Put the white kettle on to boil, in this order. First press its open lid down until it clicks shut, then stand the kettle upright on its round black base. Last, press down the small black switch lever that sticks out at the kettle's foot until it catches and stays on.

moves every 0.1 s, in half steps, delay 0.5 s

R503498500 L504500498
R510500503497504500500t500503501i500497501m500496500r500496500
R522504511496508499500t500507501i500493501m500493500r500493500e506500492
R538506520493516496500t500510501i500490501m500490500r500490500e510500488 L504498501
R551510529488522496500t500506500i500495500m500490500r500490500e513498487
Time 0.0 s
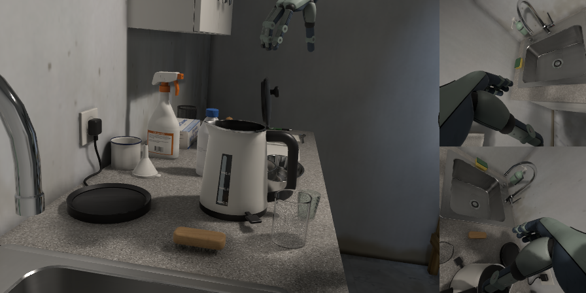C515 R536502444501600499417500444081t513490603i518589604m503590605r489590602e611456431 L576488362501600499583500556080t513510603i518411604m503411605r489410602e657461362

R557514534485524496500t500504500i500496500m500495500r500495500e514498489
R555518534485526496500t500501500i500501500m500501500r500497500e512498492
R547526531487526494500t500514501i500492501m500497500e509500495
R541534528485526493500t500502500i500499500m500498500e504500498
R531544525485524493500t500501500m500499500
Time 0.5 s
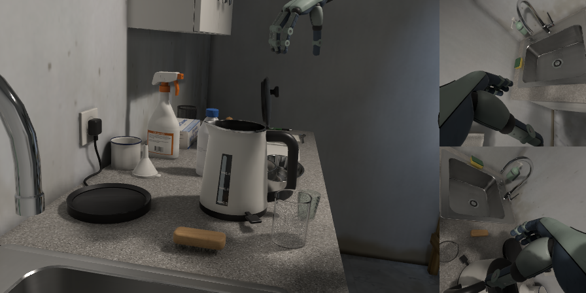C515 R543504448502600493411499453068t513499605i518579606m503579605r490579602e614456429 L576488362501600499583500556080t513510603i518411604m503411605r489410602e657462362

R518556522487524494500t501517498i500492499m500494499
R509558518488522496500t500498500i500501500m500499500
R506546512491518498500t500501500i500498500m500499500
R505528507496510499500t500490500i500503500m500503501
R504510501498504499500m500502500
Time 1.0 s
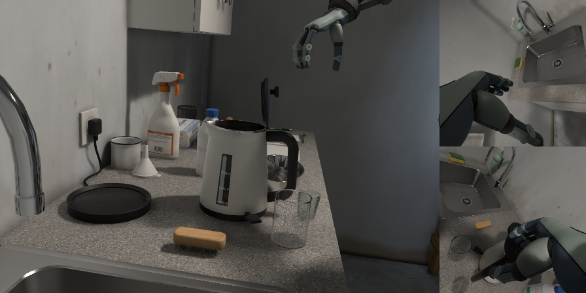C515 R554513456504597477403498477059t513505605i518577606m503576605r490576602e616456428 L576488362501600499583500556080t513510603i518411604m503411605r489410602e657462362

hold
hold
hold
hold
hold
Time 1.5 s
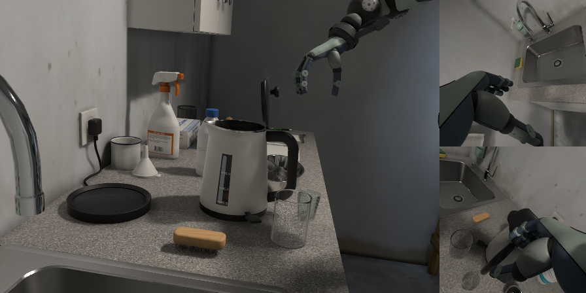C515 R555523459503595470400500491057t513505605i518575606m503575605r490576602e612456429 L576488362501600499583500556080t513510603i518411604m503411605r489410602e657461362

R506496499
hold
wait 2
R500498500
R485500503
R465502505
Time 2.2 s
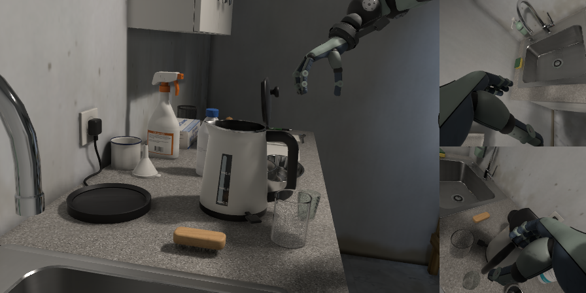C515 R555523458503595470400500491059t513503605i518575606m503576605r490576602e612456429 L576488362501600499583500556080t513510603i518411604m503411605r489410602e657461362

R444504509
R429504512
R427506513
R430510513
R437518511
R446528510
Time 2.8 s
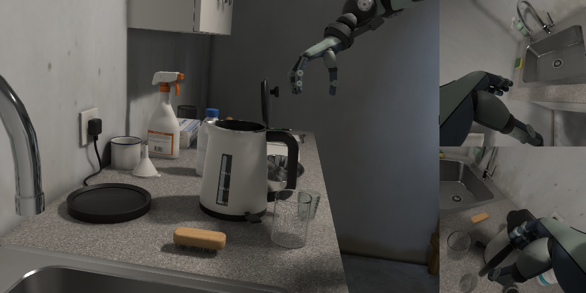C515 R550523459503595470400500490059t513503605i518575606m503576605r490576602e607457432 L576488362501600499583500556080t513510603i518411604m503411605r489410602e657462362

R457536509e451524519
R467538506
R479534504 L504500498
R492530501
R500526500
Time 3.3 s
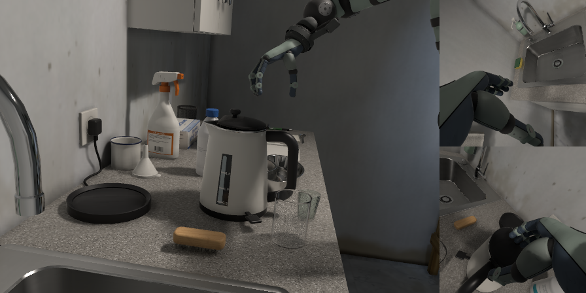C515 R530528463503595470400501490059t513503605i518575606m503576605r490576602e595461440 L576488362501600499583500556080t513510603i518411604m503411605r489410602e657461362

R502526501
R500526500r499502501
hold
Rm498501502r498503501
hold
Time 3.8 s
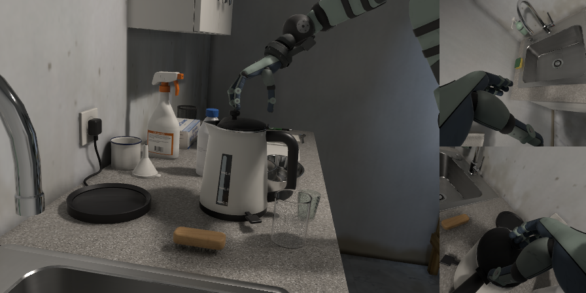C515 R522535465502595470400499490059t513503605i518575606m504575605r490574602e588465442 L576488362501600499583500556080t513510603i518411604m503411605r489410602e657461362

R500522500r497504501
R500512497492496488500
R496500492485490483500r498504502
R493486487478484482500m498502502
R492474481475478483500m499502501r500505501
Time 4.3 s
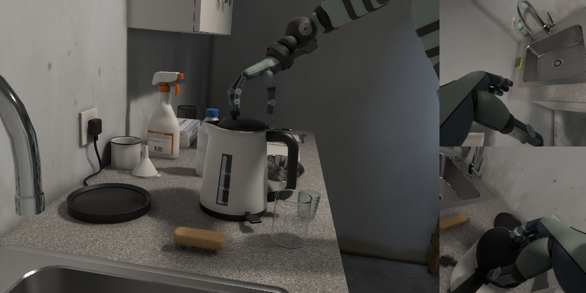C515 R522536465499596471401496491059t513503605i518575606m504575604r490575601e588465442 L577488362501600499583500556080t513510603i518411604m503411605r489410602e657461362

R495472478474478484500m501500500r501503500
R499476479474478484500m501499499r502499499
R501484483473478486500m501499499r502497499
R497490485475478487500
R494494482475478487500
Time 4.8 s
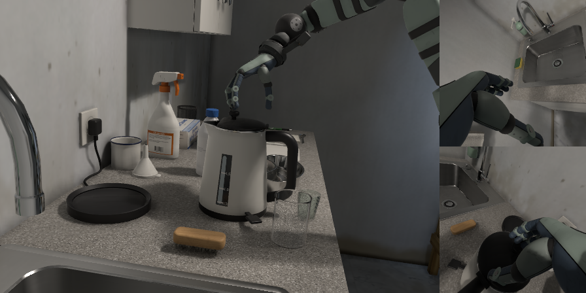C515 R521533463510591461402503482060t513503605i518575606m502577606r487578603e588466450 L576488363501600499583500556080t513510603i518411604m503411605r489410602e657462362

R492494481475480487500
R494494482479482488500
R497496485482484490500e465608546
R497496487482486490500e469606534
R497494487478484489500e481588526
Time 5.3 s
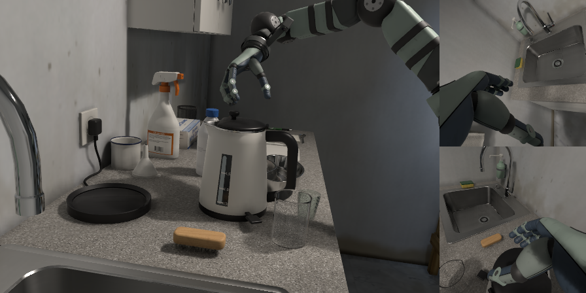C515 R519528457535575444410510457060t513503605i518575606m503576606r490576602e583482476 L576488362501600499583500556080t513510603i518411604m503411605r489410602e657461362

R498492483475480487500e486568514
R499492479475478487500e487550500
R498492477475478487500e485538496
R496492479475478487500
R496492479476478488500
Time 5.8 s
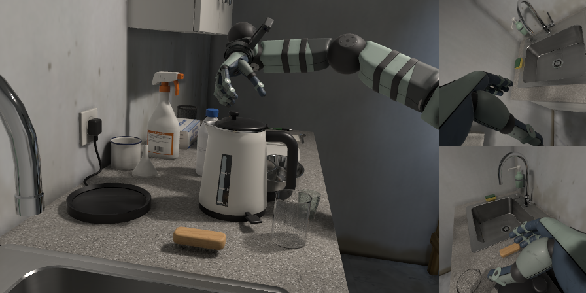C515 R517527453550561438418509444060t513503605i518575606m503576606r490576602e577504487 L576488362501600499583500556080t513510603i518411604m503411605r489410602e657461362

R496492479476478488500
R498492477475480487500
R499494479473480486500
R508498494475486487500
R527502524480500489500
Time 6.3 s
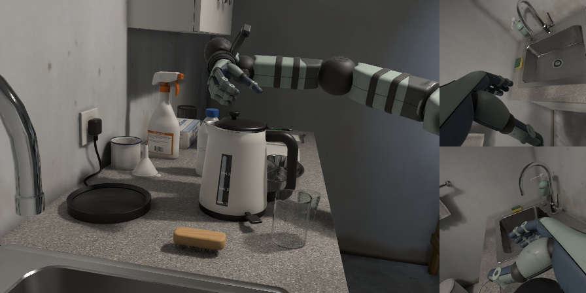C515 R515525448571535439434503425060t513503605i518575606m503576606r490576602e572517486 L576488362501600499583500556080t513510603i518411604m503411605r489410602e657461362

R545504555488512493500
R552508569495518496500
R552510566501522498500
R553512564504526498500e568550556
R557514572505530497500
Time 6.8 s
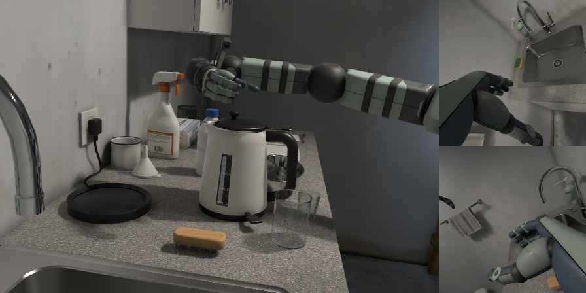C515 R516524447582513443444492418060t513503605i518575606m503576606r490576602e567522482 L576488361501600499583499556080t513510603i518411604m503411605r489410602e657461362

R564512586507534498500
R567512588506534499500
R561520573504534498500
R552530550504534498500
R539538524506532499500
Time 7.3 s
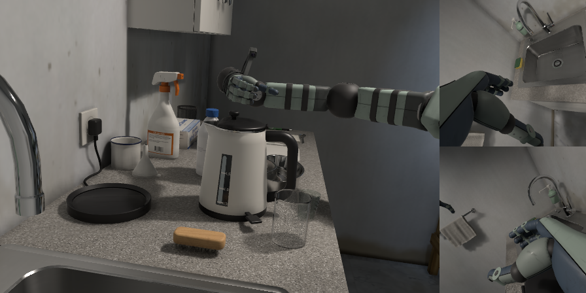C515 R529527466567511427427493432060t513503605i518575606m503576606r490576602e587534500 L576488362501600499583500556080t513510603i518411604m503411605r489410602e657461361

R527544501506530499500
R521546486504528498500
R519548477504526498500e527412496
R515548469504526498500e523418491
R515554463506530499500e509428486
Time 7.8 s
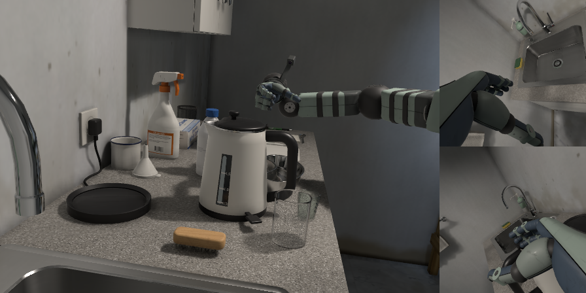C515 R543534483539515409409497460060t513503605i518575606m503576606r490576602e610531509 L577488362501600499583500556080t513510603i518411604m503411605r489410602e657461361

R514562460506532499500
R513558462507530498500
R510546469506524499500
R508528481503516500500
hold
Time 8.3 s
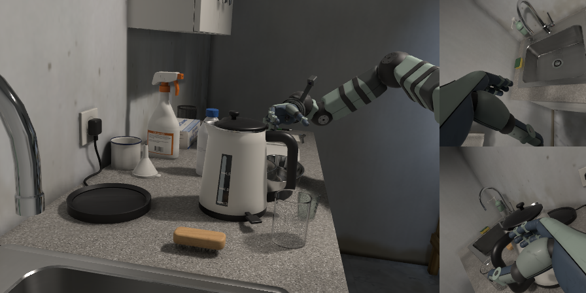C515 R546546477517518403402499482060t513503605i518575606m503576606r490576602e617512508 L576488362501600499583500556080t513510603i518411604m503411605r489410602e657461361

hold
R503498500
hold
R502500488
R500502474
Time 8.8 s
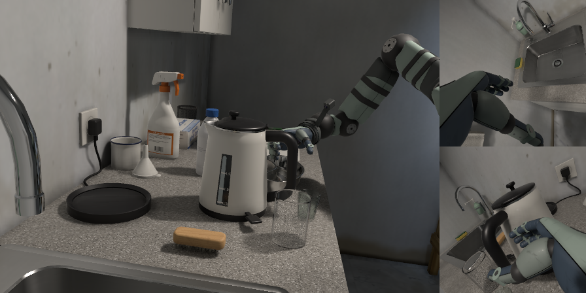C515 R548559469496521402400500504060t513503605i518575606m503576606r490576602e615502505 L576488362501600499583500556080t513510603i518411604m503411605r489410602e657461362

R500504459500498500500
R498504442
R498508436500498500500
R497508443
R497506456502498501500
R498506467
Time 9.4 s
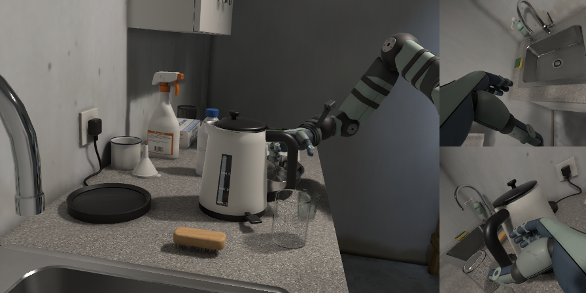C515 R547559466496521402400500504060t513503605i518575606m503576606r490576602e614500504 L576488362501600499583500556080t513510603i518411604m503411605r489410602e657461362

R501502480
hold
hold
R503498500
hold
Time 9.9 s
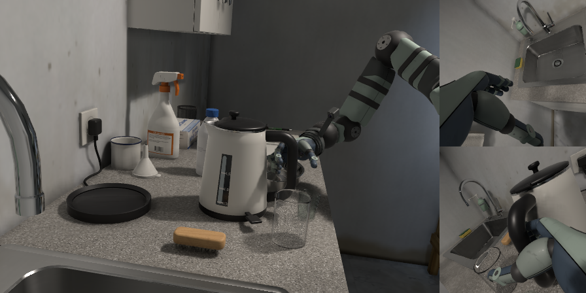C515 R546562451498522402400500502060t513503605i518575606m503576606r490576602e609500503 L576488362501600499583500556080t513510603i518411604m503411605r489410602e657461362

Rt504502500i500503499m500501500
Rt525514499i501515497m500509500r500503500
Rt543537489i502525492m500526498r499512499
Rt541556474i504534483m500538491r497529492
Rt515564463i504528482m501537484r496534486
Rt491551467i502517486m501526483r497526486
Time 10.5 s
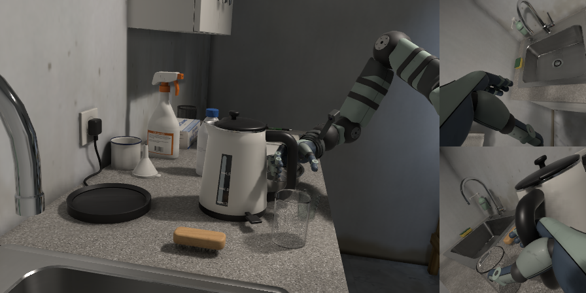C515 R546562450498522402400500502060t513503605i518575606m503576606r490576602e609500503 L576488362501600499583500556080t513510603i518411604m503411605r489410602e657461362

Rt479533478i501508492r498514490
Rt487515491i500499501m500504496
Rt485509498i499466517m500484511r500494505
Rt483501507i496427506m500436515r503458516
Rt477491513i497424470m501412484r505421495
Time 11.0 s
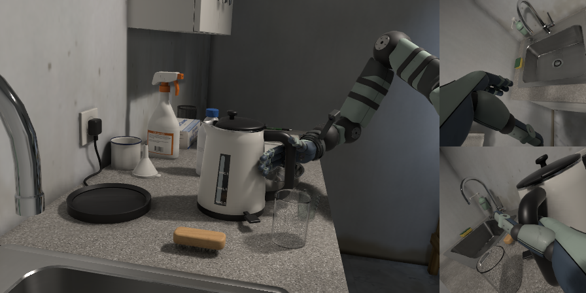C515 R546562450498522402400499502037t564570571i522616586m504623592r486613590e609500503 L577488362501600499583500556080t513510603i518411604m503411605r489410602e657461362

Rt471485513i499453457m501432453r505427460
Rt477487509i500487467m501472456r498461450
Rt485492503i499499488r500493469
Rt495497500i499500494m500500494r501502488
Rt499498499i499500495m500501494r501502489
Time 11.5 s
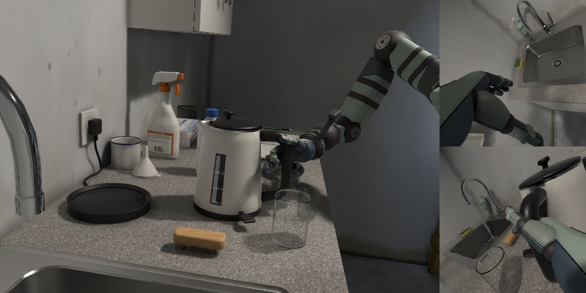C515 R545562450498523403400499502000t553568578i518548588m504561601r493570601e609500503 L576488362501600499583500556080t513510603i518411604m503411605r489410602e657462362

Ri499501494m500501494r501502489
Rm500501494r501503489
Ri500502494m500502493
Ri500502494r501504491
Ri500503494m500503494r501505491
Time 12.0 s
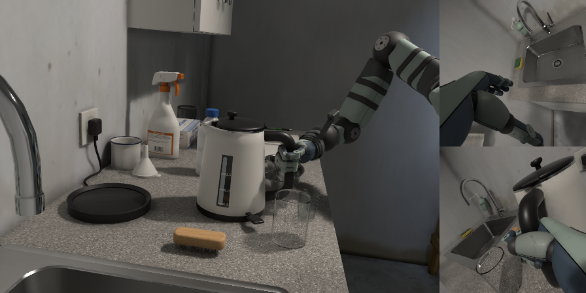C515 R545562450498521402400500502000t529556586i517534558m505532560r491530557e609501503 L576488362501600499583500556080t513510603i518411604m503411605r489410602e657461362

Ri500503494m500504494r500505490
Ri500504494r500506490
Rr500506490
Rm500505494r500506490
Ri501505494r500507490
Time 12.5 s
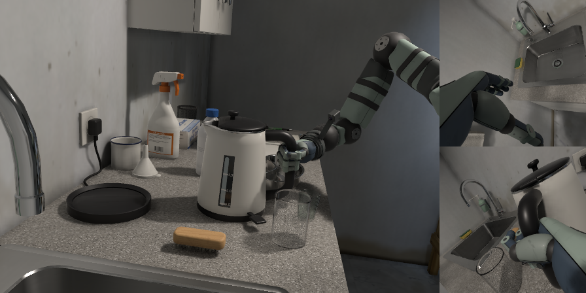C515 R546562450497520402400500503000t529554585i517533556m505531556r492529554e609501503 L576488362501600499583500556080t513510603i518411604m503411605r489410602e657461361

Rm500506494
Ri501506494m500507495
Rr499508490
Ri501506494m500508495
R501498496500498500500
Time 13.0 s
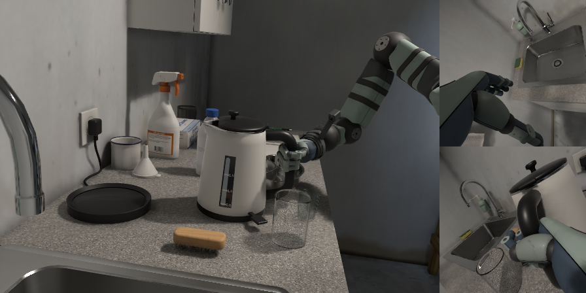C515 R546561450497520402400499503000t529554585i517533555m504531555r492530552e609501503 L576488362501600499583500556080t513510603i518411604m503411605r489410602e657461361

R501492496492498504500i500507494
R503482497484496507500r500508490
R501470498476494514500m500508495
R497460497475496518500
R493450496478498518500e491526505
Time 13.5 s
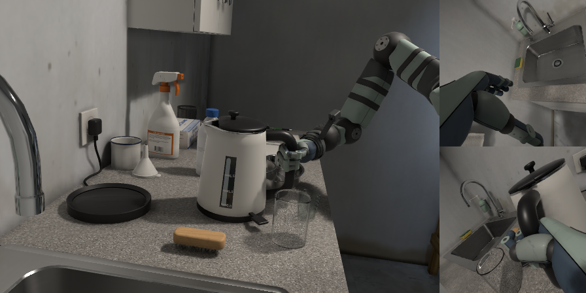C515 R546561450496519402400499503000t529554585i517533555m505531555r492530551e609501503 L576488362501600499583500556080t513510603i518411604m503411605r489410602e657461361

R478442495486500514500m500509496r499509495
R459440490497500513500
R439450486503502513500r499509497
R420470487m500509497r498510497
R410484486506504512500i500505492r498509498
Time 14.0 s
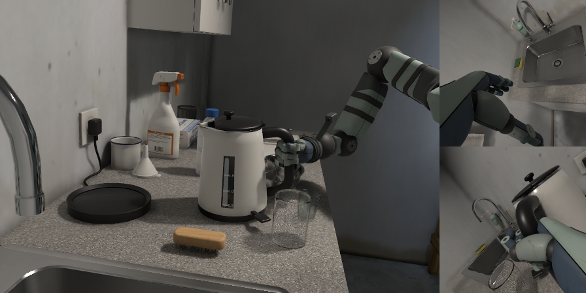C515 R544554450498496400400493503000t529554585i517535556m505531554r493528545e608510506 L576488362501600499583500556080t513510603i518411604m503411605r489410602e657461361

R409488485506506512500
R410488484506506512500r499510498
R410488484506506512500i501506491m500509497r499510498
R409488482i500505491r499510498
R409488482506506512500i500505491r498510498
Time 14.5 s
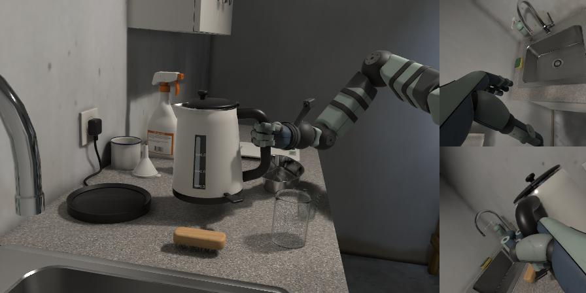C515 R527546448497492400400493504000t529554585i517535556m505532554r493528546e605512506 L576488362501600499583500556080t513510603i518411604m503411605r489410602e657461361

R415490485r498510498
R423494486506506512500r498510498
R435496491m499509496r499511498
R447498493507504511500r499511498
R461500494i500505490r499511499
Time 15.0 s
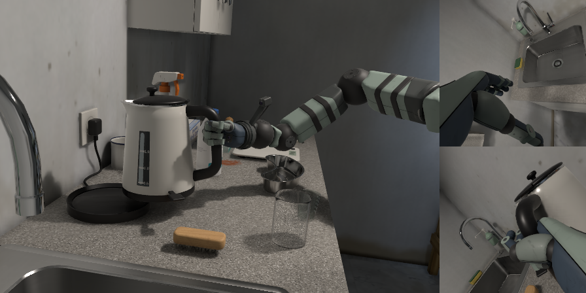C515 R498546443493492401401493508000t529554585i517535556m505532555r492528547e588526500 L576488362501600499583500556080t513510603i518411604m503411605r489410602e658461361

R473500496
R485494496506502512500r499511499
R498490496i501504490
Rm501508495
R508488499
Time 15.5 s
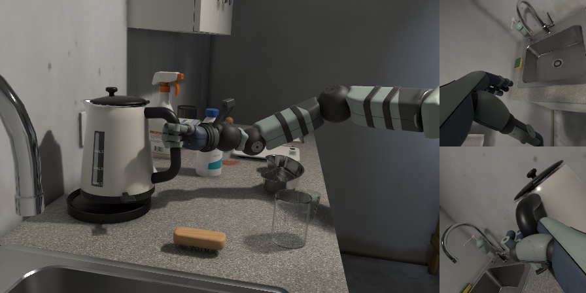C515 R479549441491492401401493510000t529554585i517535556m504533555r492529549e575535490 L576488362501600499583500556080t513510603i518411604m503411605r489410602e658461361

Ri500504489
hold
hold
Ri500504489
hold
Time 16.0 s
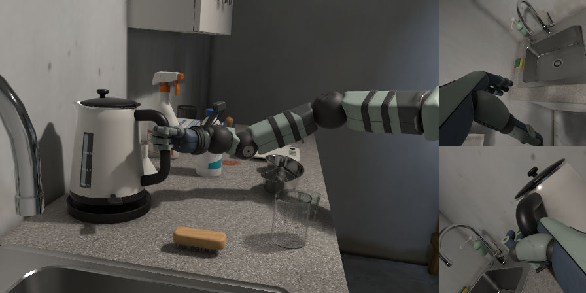C515 R476549441490491401401493511000t529554585i518535556m504533555r492530550e573537488 L576488362501600499583500556080t513510603i518411604m503411605r489410602e658461361

Ri500504488
R509492502
R510498510
R509506508507500511500
R509510502506500508500
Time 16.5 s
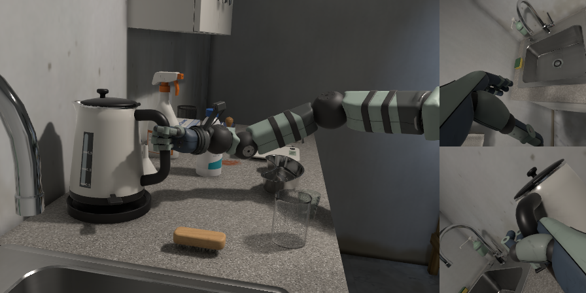C515 R476549441490491401401493511000t529554585i517535555m505533555r492530550e573537488 L576488362501600499583500556080t513510603i518411604m503411605r489410602e658461361

R508510494506500505500
R507506488509500502500
R507502488508498499500r498510499
R508502491506498499500
R506502492504500501500
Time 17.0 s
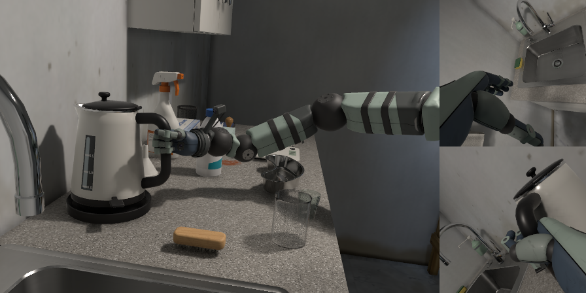C515 R476553443490492401401494511000t529554585i517534555m505532555r492530550e572539487 L576488362501600499583500556080t513510603i518411604m503411605r489410602e658461361

hold
Rm500508496r500509498
hold
Ri501505490
hold
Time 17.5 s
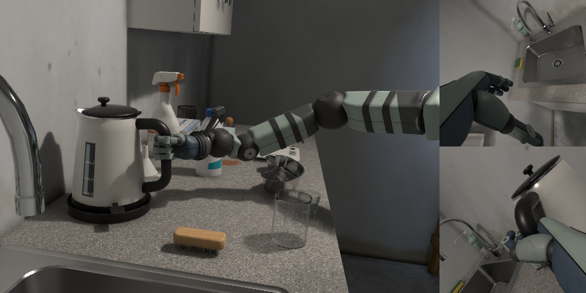C515 R477555441490495401401498510000t529554585i517534554m504533554r491531550e573537487 L576488362501600499583500556080t513510603i518411604m503411605r489410602e658461361

Ri502505490
R504498498i501501500m501501500r500500499
Rt499499502i500499504
Rt499488511i500497523m500499509r501499504
Rt492463520i501515543m500513535r500501522
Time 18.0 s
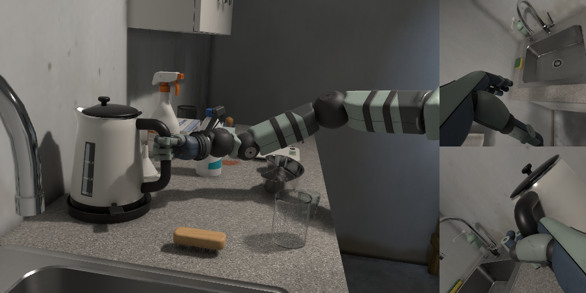C515 R477555441490497401401498510000t529554585i517534554m504533554r491531550e573537488 L576488362501600499583500556080t513510603i518411604m503411605r489410602e657461361

Rt487448516i503548544m499541547r498528548
Rt487452506i501554525m499550536r496550546
Rt490468498i500539503m499540514r498557524
R504498498t494484497i499517497m499522501r500537503
Rm500512500r501517498
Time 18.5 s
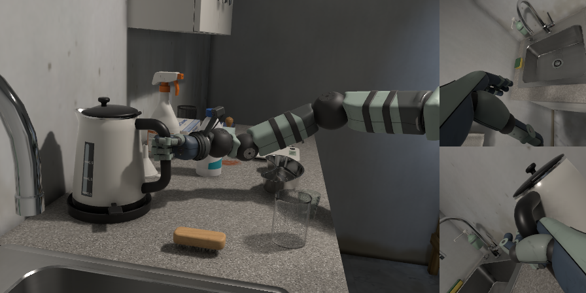C515 R477555441490496401401497510000t529540598i517531580m504532569r492528559e572538487 L576488362501600499583500556080t513510603i518411604m503411605r489410602e657461361

hold
Ri500499500m500499500r500501500
R506498508t500503501i499492501m500494500r500496500
R509498520t500507501i500489501m500490500r500492500
R513500544t500510501i500489501m500490500r500490500
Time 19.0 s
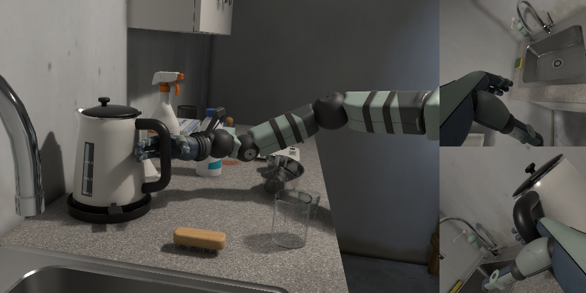C515 R477555441490496401401497510081t513491604i518588604m503585605r489587603e572538487 L576488362501600499583500556080t513510603i518411604m503411605r489410602e657461361

R516502569t500511500i500490500m500489500r500490500
R526502578504502498500t500510500i500495500m500495500r500490500
R540502574509508495500t500504500i500496500m500495500r500496500
R549498553515514494500t500505500r500496500
R557498526519518492500t500506500i500496500m500498500e566424552
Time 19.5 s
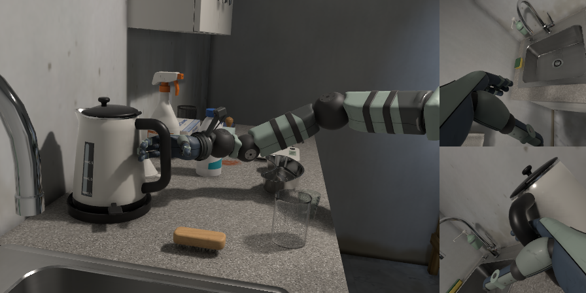C515 R478556446490496401401497510069t513496605i518578605m503579605r490582603e573538488 L576488362501600499583500556080t513510603i518411604m503411605r489410602e657461362

R556500501522518489500t499500500i500499500r500500499
R544504481524520486500t500501500r500499500
R530508463524522486500r500499500
R516514443524520486500
R501514426527520486500
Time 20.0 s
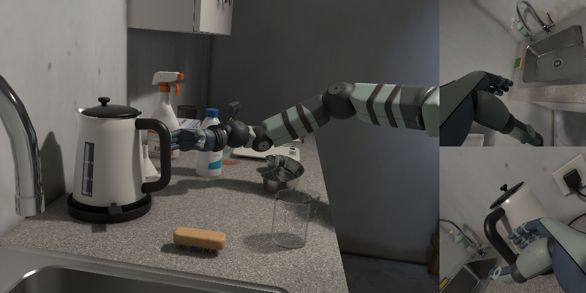C515 R488557463480507402402500520051t513507605i518570605m503571605r490572603e585527498 L576488362501600499583500556080t513510603i518411604m503411605r489410602e657461361

R491516416527522486500
R481516412526522487500
R466518418526522487500
R449520430526522487500
R431520446524522486500
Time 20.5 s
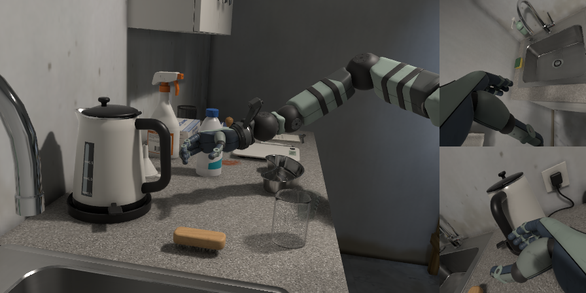C515 R493561451464533413409506540050t513508605i518570605m503571605r490571602e593514501 L576488362501600499583500556080t513510603i518411604m503411605r489410602e657461361

R416518457523520488500e410582417
R409518462523518488500e412548400
R417514466520516491500
R436510474516512493500
R460508486509508495500
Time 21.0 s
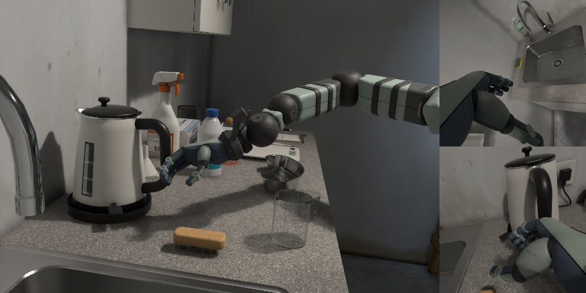C515 R480567431453557433420504560050t513508605i518570605m503571605r490571602e577530492 L576488362501600499583500556080t513510603i518411604m503411605r489410602e657461361

R483502496504506498500
hold
hold
hold
hold
